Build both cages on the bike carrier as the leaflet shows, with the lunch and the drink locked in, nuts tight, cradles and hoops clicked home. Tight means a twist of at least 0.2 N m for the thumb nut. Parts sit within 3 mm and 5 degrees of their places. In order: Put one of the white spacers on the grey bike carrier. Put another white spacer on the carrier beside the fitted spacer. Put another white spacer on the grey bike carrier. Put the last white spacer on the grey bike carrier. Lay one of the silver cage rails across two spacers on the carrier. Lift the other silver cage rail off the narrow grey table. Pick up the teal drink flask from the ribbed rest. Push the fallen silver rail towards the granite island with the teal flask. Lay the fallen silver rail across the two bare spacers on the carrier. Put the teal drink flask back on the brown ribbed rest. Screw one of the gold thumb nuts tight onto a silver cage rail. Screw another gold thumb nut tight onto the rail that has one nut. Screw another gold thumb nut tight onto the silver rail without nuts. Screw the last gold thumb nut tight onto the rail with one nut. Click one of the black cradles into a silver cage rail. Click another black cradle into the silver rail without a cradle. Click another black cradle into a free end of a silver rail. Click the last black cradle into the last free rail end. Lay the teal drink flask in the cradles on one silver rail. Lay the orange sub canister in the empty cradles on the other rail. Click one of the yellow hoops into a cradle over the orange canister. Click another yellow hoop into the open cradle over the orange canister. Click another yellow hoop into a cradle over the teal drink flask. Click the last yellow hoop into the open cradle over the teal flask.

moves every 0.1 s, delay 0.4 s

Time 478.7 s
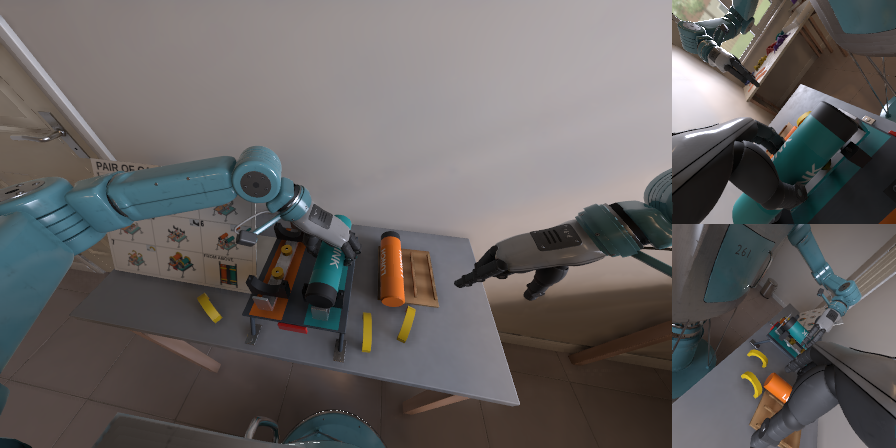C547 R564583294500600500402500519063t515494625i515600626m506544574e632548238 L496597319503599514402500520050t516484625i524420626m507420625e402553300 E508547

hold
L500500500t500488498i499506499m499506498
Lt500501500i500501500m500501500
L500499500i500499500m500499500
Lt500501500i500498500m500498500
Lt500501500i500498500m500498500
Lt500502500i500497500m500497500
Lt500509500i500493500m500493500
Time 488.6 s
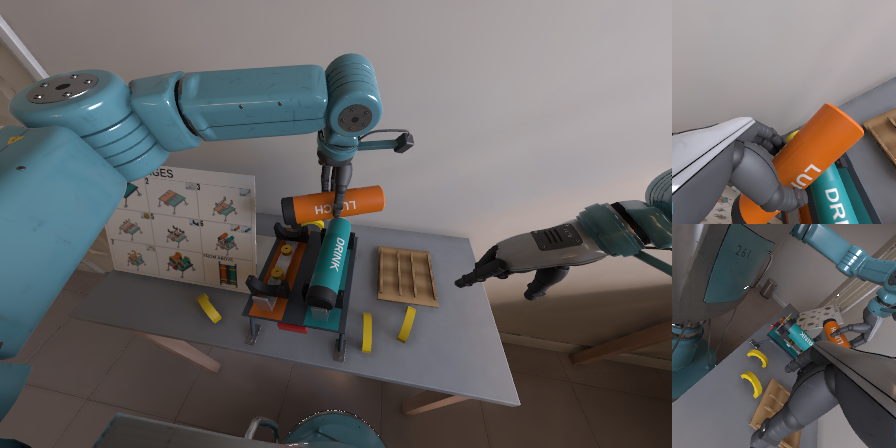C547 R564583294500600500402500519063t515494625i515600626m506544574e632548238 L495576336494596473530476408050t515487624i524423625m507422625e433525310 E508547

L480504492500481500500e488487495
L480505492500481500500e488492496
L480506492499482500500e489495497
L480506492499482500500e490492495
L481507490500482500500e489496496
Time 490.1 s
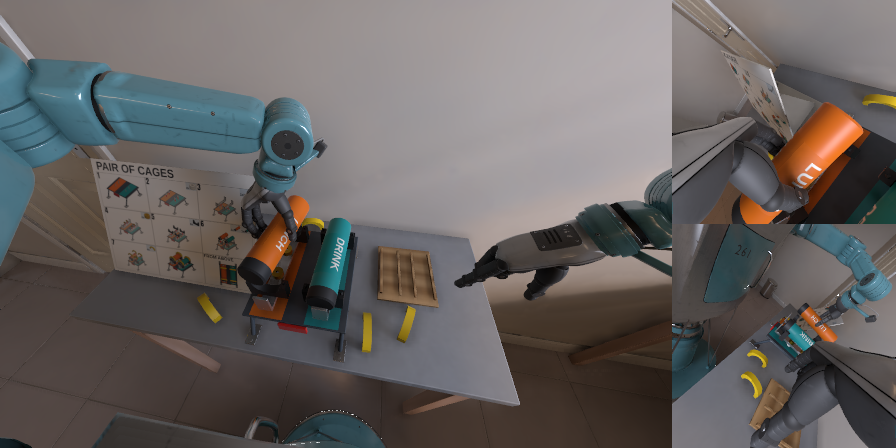C547 R564583294500600500402500519063t515494625i515600626m506544574e632548238 L467587324520596480595476479050t516487624i524423625m507422625e416518305 E508547

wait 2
L500503499
L500508499501500500500
L500510499
L500511500t500475496m500511498
L500512500
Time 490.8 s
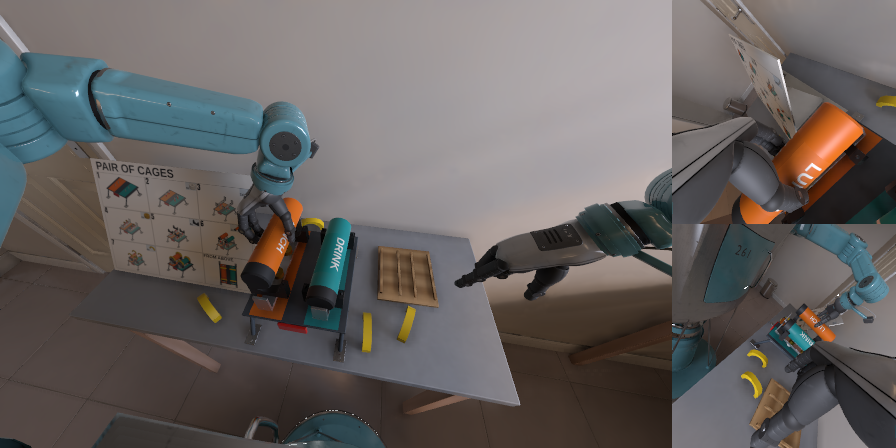C547 R564583294500600500402500519063t515494625i515600626m506544574e632548238 L467588324522596482596476485050t516487624i524423625m507422625e416517305 E508547

L500513500
L500512500
L500510500
L500507500
L500505500
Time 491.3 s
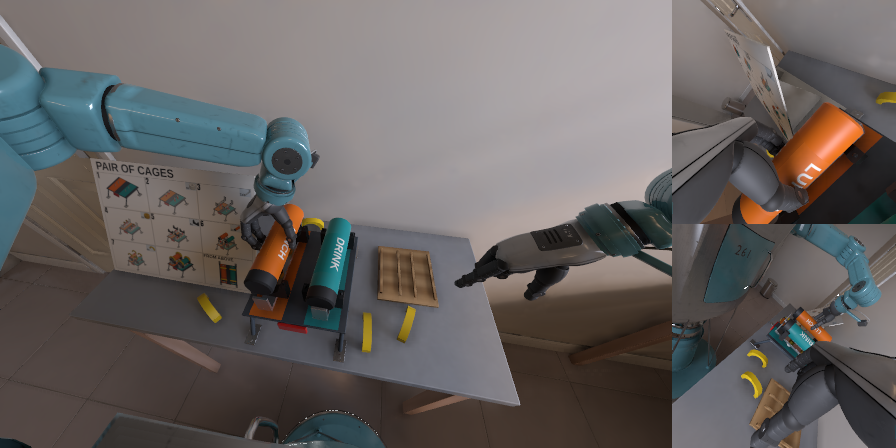C547 R564583294500600500402500519063t515494625i515600626m506544574e632548238 L467594323521596482596476485050t515487624i524423625m507422626e417520306 E508547

hold
hold
hold
L500500500t501487499i499507499m500506499
Lt500501500i500501500m500501500
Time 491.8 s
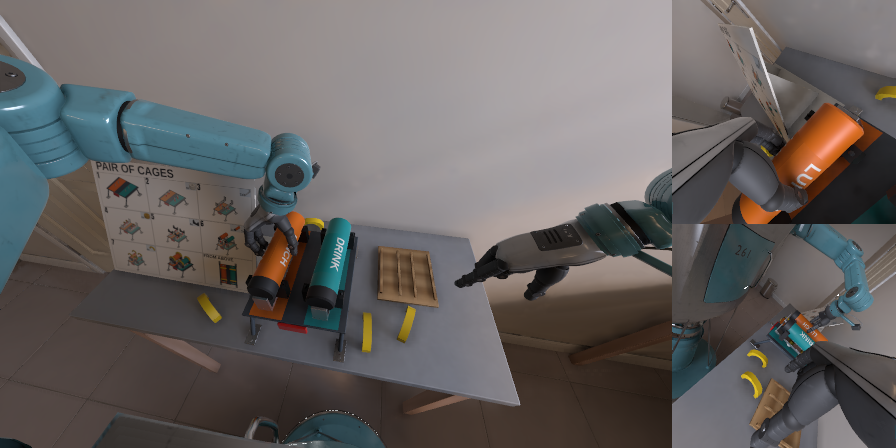C547 R564583294500600500402500519063t515494625i515600626m506544574e632548238 L467599323521596483596476485050t515487624i524423625m507422626e417522306 E508547

Li500499500m500499500
Lt500501500i500498500m500498500
Lt500501500i500498500m500497500
Lt500502500i500497500m500497500
Lt500507500i500491500m500492500
Lt500505500i500492500
Lt500503500
hold
Lm499500500
hold
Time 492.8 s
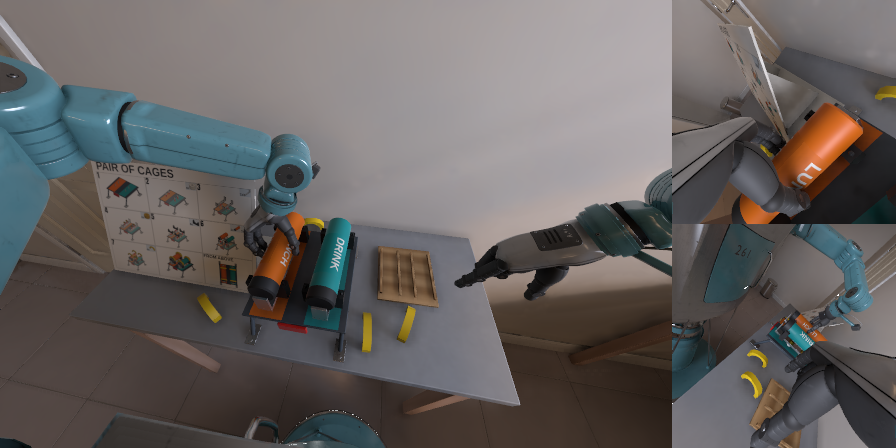C547 R564583294500600500402500519063t515494625i515600626m506544574e632548238 L467599323522596483596476485066t515494625i524414626m507414626e417522306 E508547

hold
L500491500
L500482500
L500475500e498485496
L500472500e498482494
L500474500
L500480500
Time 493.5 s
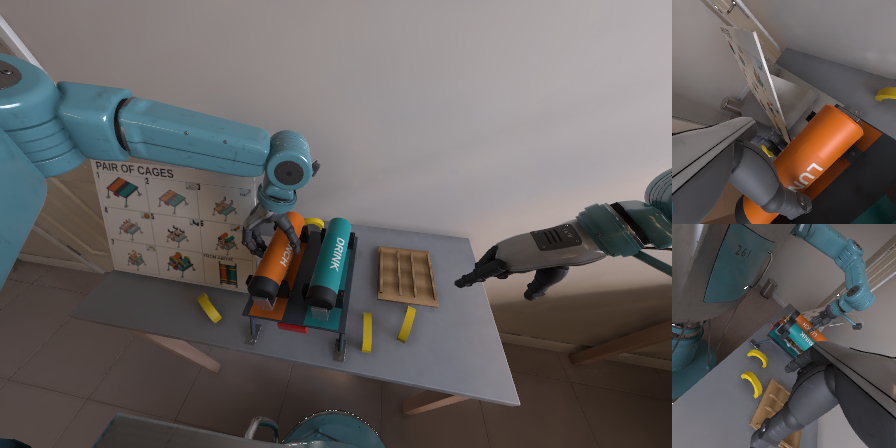C547 R564583294500600500402500519063t515494625i515600626m506544574e632548238 L467595323521596483596476485067t515495625i524412626m506412626e417521306 E508547

L500489500
hold
hold
hold
hold
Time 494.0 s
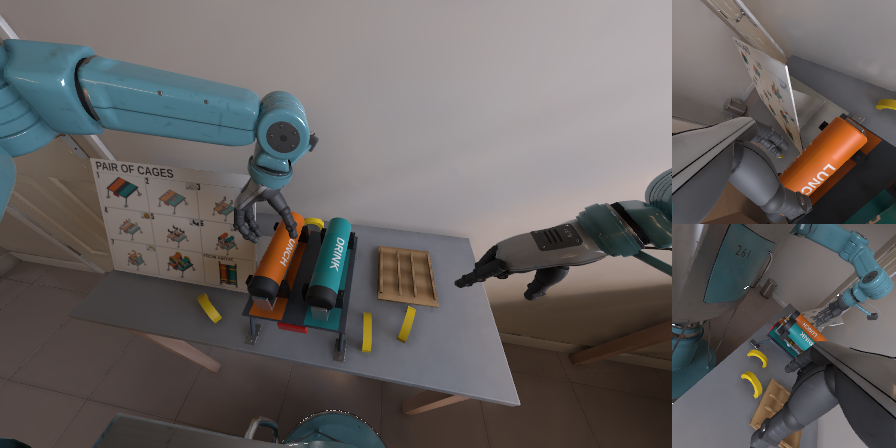C547 R564583294500600500402500519063t515494625i515600626m506544574e632548238 L467583323521596483596476485067t515495625i524412626m506412626e416514304 E508547

hold
Lt500502500i499497500m500505498
Lt500507500i496491500m499520490
Lt500513499i494486499m499539470
Lt500515498i493486498m500538455
Lt500512498i495491498m501523460
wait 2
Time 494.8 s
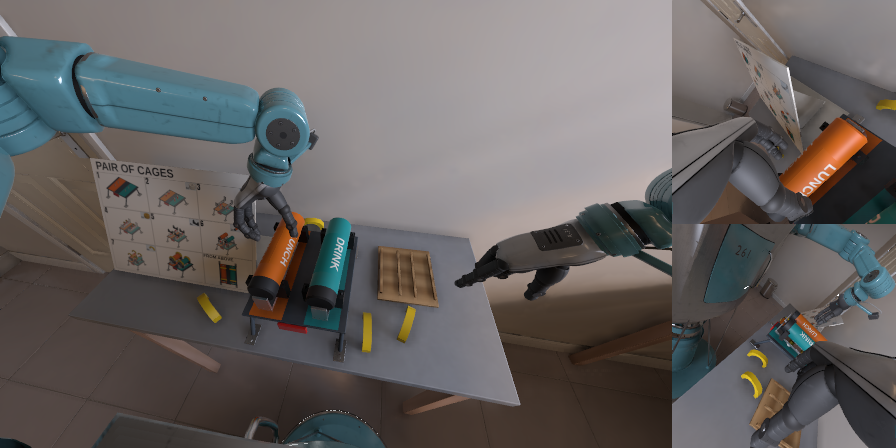C547 R564583294500600500402500519063t515494625i515600626m506544574e632548238 L467583323521596483596476485067t515501625i521404626m505433615e416514304 E508547

Lm500501497
hold
hold
hold
hold
hold
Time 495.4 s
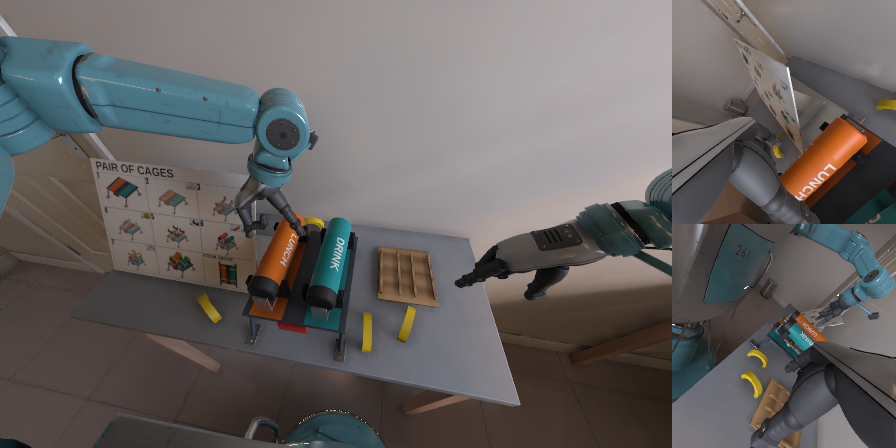C547 R564583294500600500402500519063t515494625i515600626m506544574e632548238 L467583323521596483596476485072t515513623i516395624m506457574e416514304 E508547

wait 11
L500498500500507500500t500495502i499504502
L500495500500513500500
L500494500501517500500
L500494500501518501500
L500495500500519501500
L500495499500519500500
L499495499501519500500
L499495499501518500500
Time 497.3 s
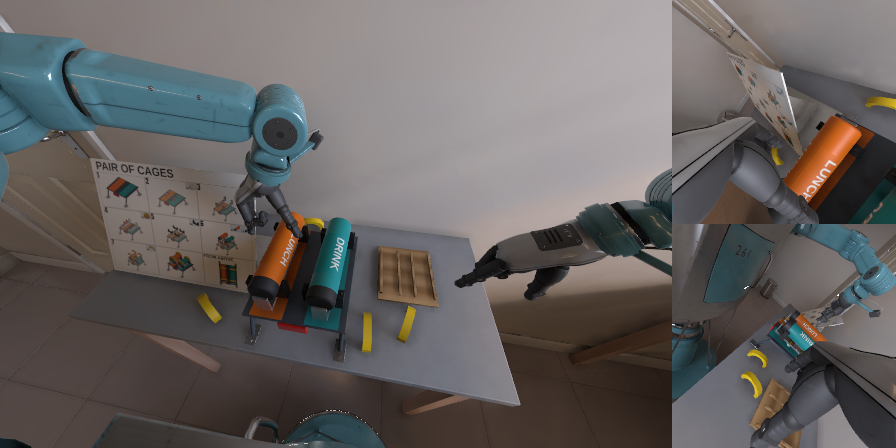C547 R564583294500600500402500519063t515494625i515600626m506544574e632548238 L467582323518596479591476466064t515508624i515400626m506457574e415513303 E508547

L499496499501518500500
L498496499501519500500e492497495
L497496499501519501500e491495494
L497497499501518500500
L497497499501518500500
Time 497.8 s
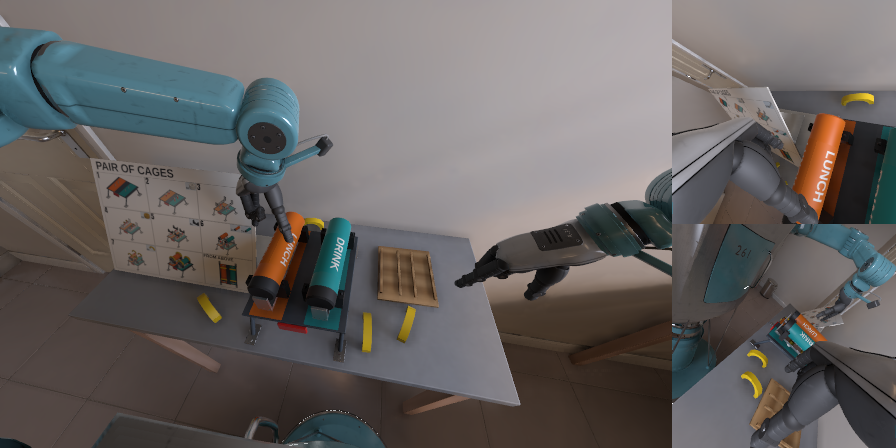C547 R564583294500600500402500519063t515494625i515600626m506544574e632548238 L466579323509597476574477437064t515508624i515401626m506457574e411512301 E508547

L497497498501519500500
L496498498501519500500
L496498499502519500500
L495498499502518500500
L495499498501518499500
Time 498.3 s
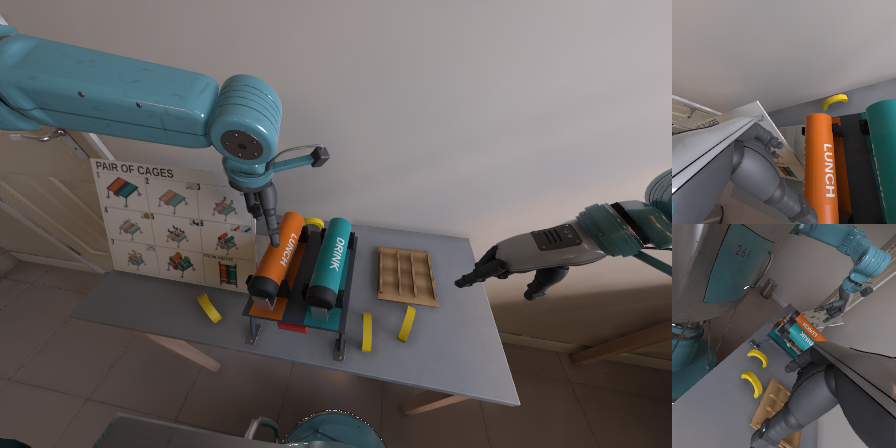C547 R564583294500600500402500519063t515494625i515600626m506544574e632548238 L464577322500597476548479415064t515508624i515401626m506457574e405511298 E508547

L495499498501518499500
L494500498501519499500e483503488
L493500498501519499500
L493500498501518499500
L493501498502518499500
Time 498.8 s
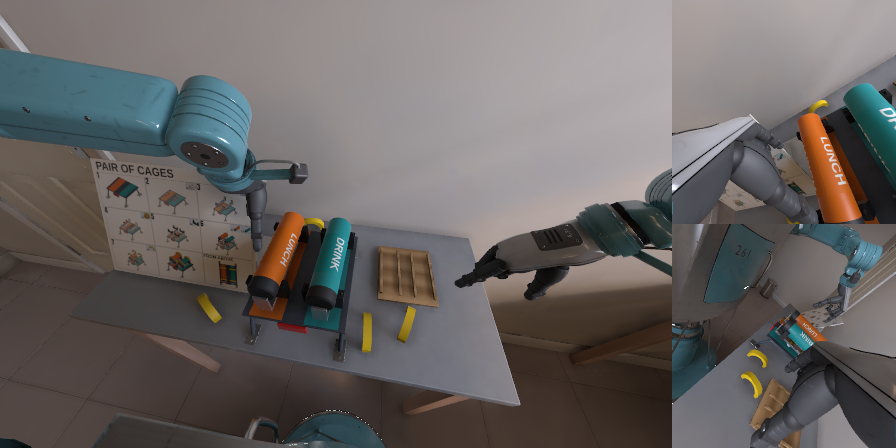C547 R564583294500600500402500519063t515494625i515600626m506544574e632548238 L462576321493598480516482403064t515508624i515401626m506457574e396514293 E508547

L492502498501519499500
L492503498501519499500
L491503498501518499500
L491503497501518499500
L491504497501519498500
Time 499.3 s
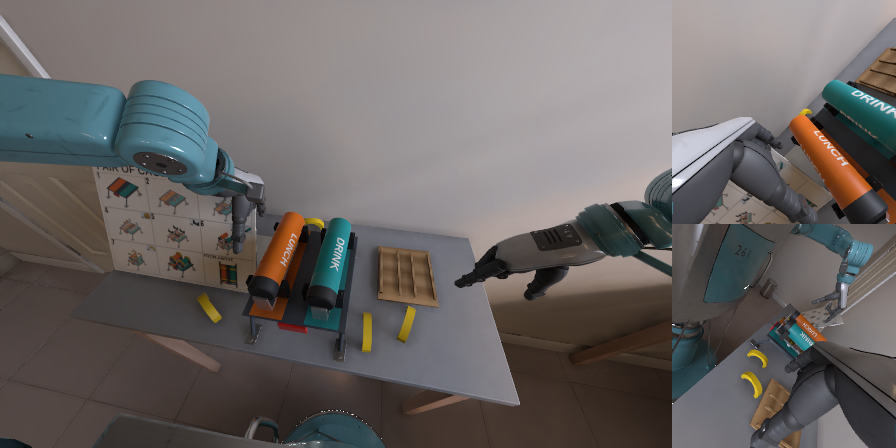C547 R564583294500600500402500519063t515494625i515600626m506544574e632548238 L458577320488598486481484403064t515508624i515401626m506457574e386518286 E508547

L491505497501519498500
L490505497501519499500
L489506497500519499500
L489507498500518498500
L489507497500518498500
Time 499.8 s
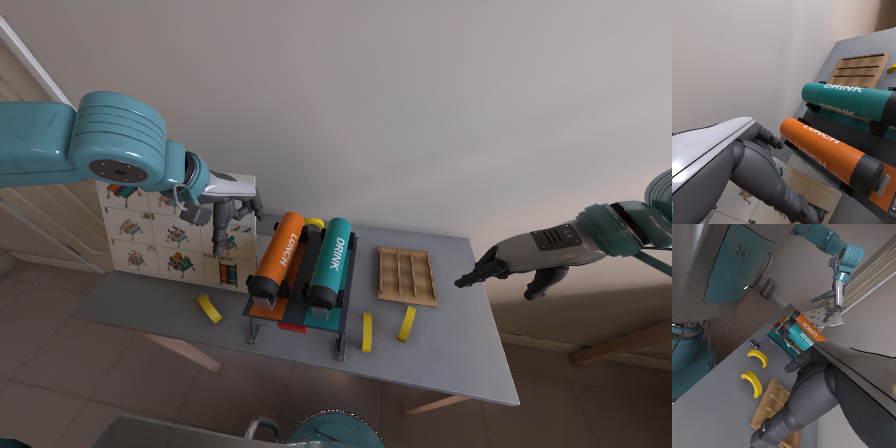C547 R564583294500600500402500519063t515494625i515600626m506544574e632548238 L453578319487599493449487415064t515508624i515401626m506457574e377525276 E508547

L489508497500519499500
L489509496500519499500
L488510497500519498500
L487511496500519498500
L487511496500519498500
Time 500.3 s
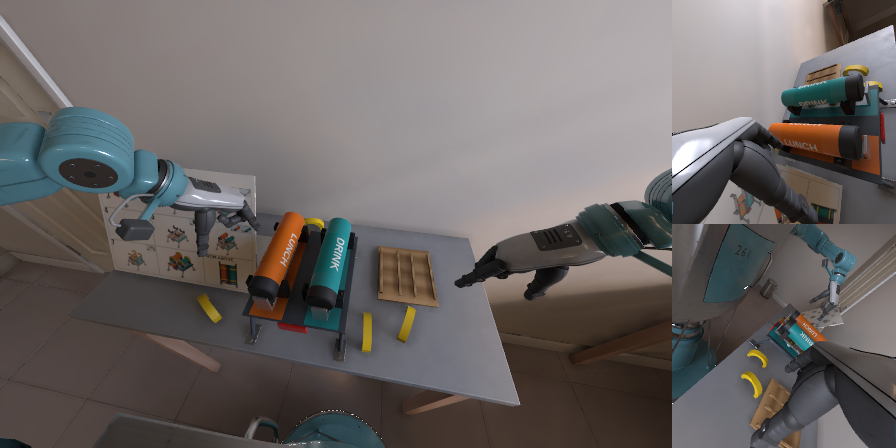C547 R564583294500600500402500519063t515494625i515600626m506544574e632548238 L448582318488599498423490438064t515508624i515401626m506457574e371531268 E508547

L488512496500519499500
L488513496500519499500
L487515495500519499500
L486516495499519499500
L487516495499519499500
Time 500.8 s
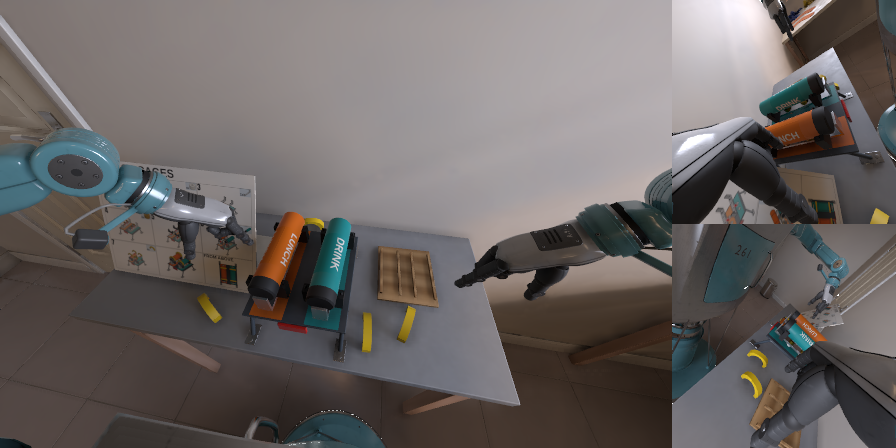C547 R564583294500600500402500519063t515494625i515600626m506544574e632548238 L441587316492600502406493468064t515508624i515401626m506457574e368535262 E508547

L487517495499519498500
L487519495499519499500
L487520495499519499500e502500507
L487521494499519499500e503499508
L487521494499519499500e503500508
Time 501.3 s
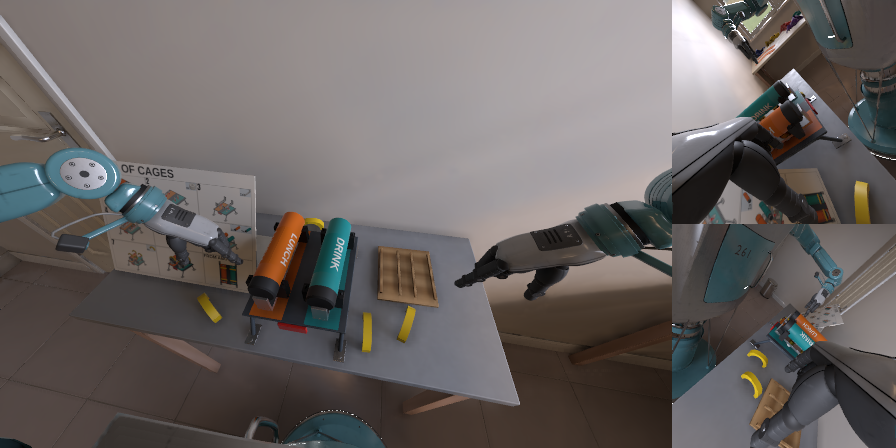C547 R564583294500600500402500519063t515494625i515600626m506544574e632548238 L434596313495600503400495503064t515508624i515401626m506457574e368538262 E508547

L487523493499519499500e504503509
L487524493499519500500e505503511
L487525493499519500500e506503513
L488525494499518500500
L491523495499516500500
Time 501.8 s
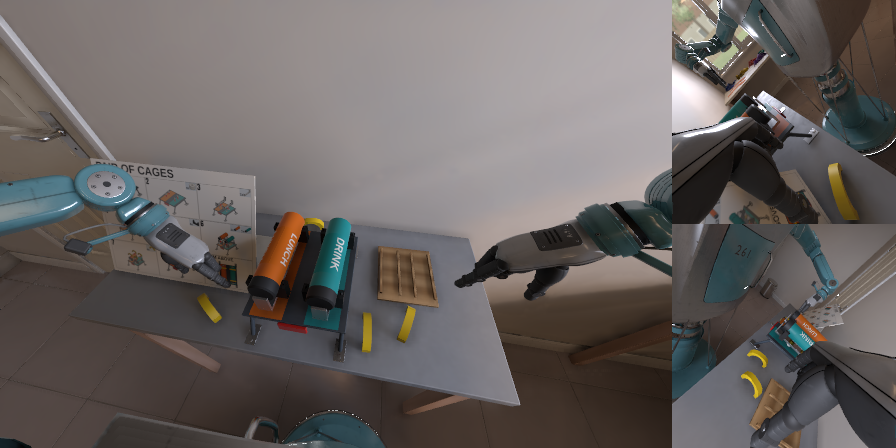C547 R564583294500600500402500519063t515494625i515600626m506544574e632548238 L428607310499600502407498537064t515508624i515401626m506457574e370538266 E508547

L494519496500514500500
L497511497500508500500
L499504499500503500500
hold
hold
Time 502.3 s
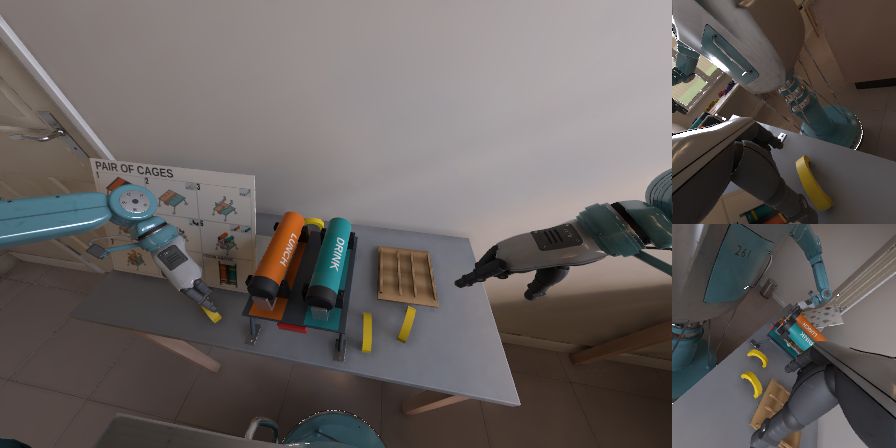C547 R564583294500600500402500519063t515494625i515600626m506544574e632548238 L422620306500600500424500565064t515508624i515401626m506457574e373540272 E508547

L501507500
L501515500
L500519500
L500519500t500498500i500499500
L500515500t500497501i500501500
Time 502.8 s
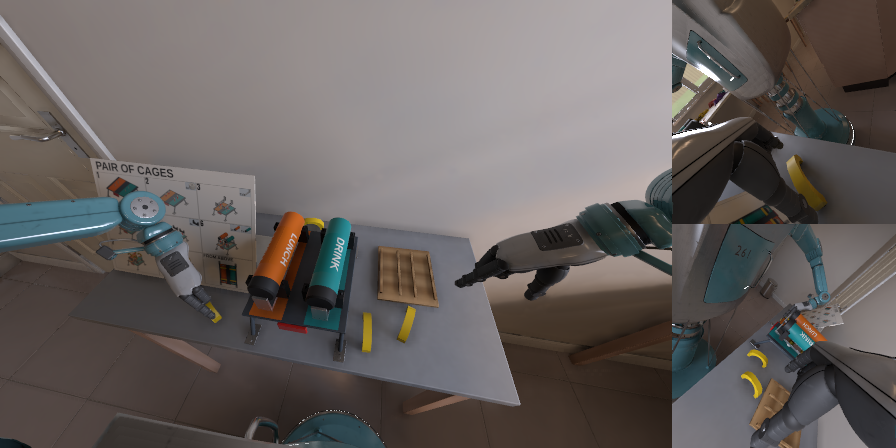C547 R564583294500600500402500519063t515494625i515600626m506544574e632548238 L421622306500600500427500569064t515508624i515401626m506457574e374541273 E508547

L500510500t500485503i500513503m500500498
Lt500499500i500501500m500499500
L500501500t500488502i500511502m500500499
L500501500t500476500i501523501m500500497
L500501500t501464499i502532500
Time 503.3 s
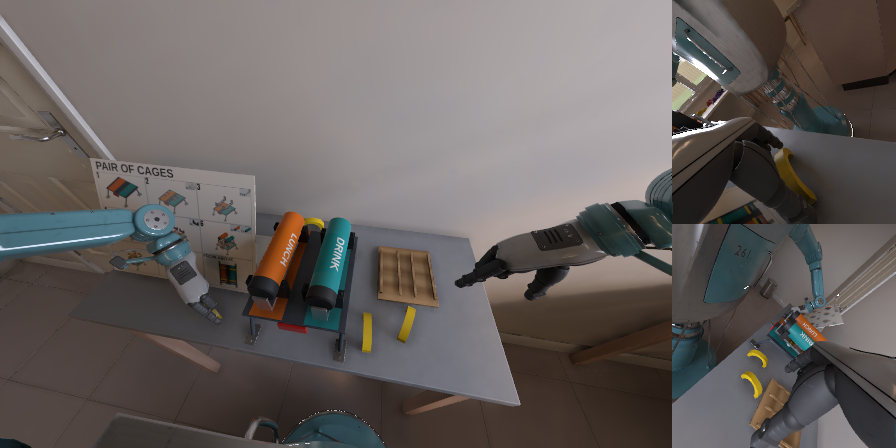C547 R564583294500600500402500519063t515494625i515600626m506544574e632548238 L421631306500600500427500569061t515505625i515402626m506457574e375544276 E508547

Li502530500m500500497
Lt502464499i502529499m500500497
Lt502463499i501527499m500500497
Li501527499m500500497
Li501527499m500500497
